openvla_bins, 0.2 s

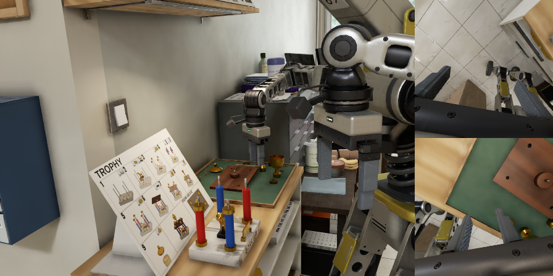R 168 75 1274, 7 97 25, -37 -21 91, 42. L 210 73 579, 6 97 25, -18 -24 95, 110. Base. Camera 535, -6 -97 -25

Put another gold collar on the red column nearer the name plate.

152 132 159 126 121 127 97 128 128 128 128 128 128 255 128 128 128
